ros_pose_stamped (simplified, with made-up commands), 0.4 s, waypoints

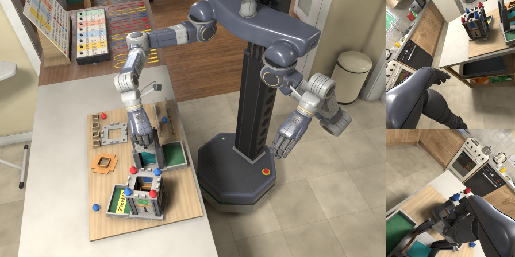R 595 30 227, 0 1 -100, 35 94 1, 1, tips 15 37 125, 21 54 126, 4 53 124, -13 49 122, -27 49 110. L 275 411 279, 0 0 -100, -100 0 0, 96, tips 15 12 123, 21 -106 124, 4 -106 125, -13 -107 122, -28 -104 102. Base. Camera 970 745 1219, -41 -49 -77, -74 67 -3
right_pose: {position: {x: 0.5949, y: 0.0296, z: 0.2270}, orientation: {x: -0.177, y: -0.984, z: -0.006, w: 0.001}}
right_gripper: {position: 0.0015}
right_thumb: {thumb_x: 0.0154, thumb_y: 0.0369, thumb_z: 0.1250}
right_index: {index_x: 0.0212, index_y: 0.0540, index_z: 0.1264}
right_middle: {middle_x: 0.0042, middle_y: 0.0527, middle_z: 0.1242}
right_ring: {ring_x: -0.0129, ring_y: 0.0486, ring_z: 0.1219}
right_little: {little_x: -0.0272, little_y: 0.0491, little_z: 0.1096}
left_pose: {position: {x: 0.2749, y: 0.4108, z: 0.2792}, orientation: {x: 0.707, y: -0.707, z: 0.000, w: 0.001}}
left_gripper: {position: 0.0960}
left_thumb: {thumb_x: 0.0150, thumb_y: 0.0120, thumb_z: 0.1231}
left_index: {index_x: 0.0211, index_y: -0.1057, index_z: 0.1242}
left_middle: {middle_x: 0.0040, middle_y: -0.1062, middle_z: 0.1253}
left_ring: {ring_x: -0.0125, ring_y: -0.1069, ring_z: 0.1215}
left_little: {little_x: -0.0282, little_y: -0.1044, little_z: 0.1022}
base: {forward: 0.0000, left: 0.0000, turn_left: 0.000}

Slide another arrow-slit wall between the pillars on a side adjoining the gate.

right_pose: {position: {x: 0.5949, y: 0.0308, z: 0.1471}, orientation: {x: -0.177, y: -0.984, z: 0.004, w: 0.006}}
right_gripper: {position: 0.0000}
right_thumb: {thumb_x: 0.0146, thumb_y: 0.0509, thumb_z: 0.1205}
right_index: {index_x: 0.0203, index_y: 0.0442, index_z: 0.1233}
right_middle: {middle_x: 0.0043, middle_y: 0.0521, middle_z: 0.1244}
right_ring: {ring_x: -0.0123, ring_y: 0.0457, ring_z: 0.1206}
right_little: {little_x: -0.0271, little_y: 0.0491, little_z: 0.1096}
left_pose: {position: {x: 0.2749, y: 0.4112, z: 0.2791}, orientation: {x: 0.707, y: -0.707, z: 0.000, w: 0.001}}
base: {forward: 0.0000, left: -0.0001, turn_left: 0.000}
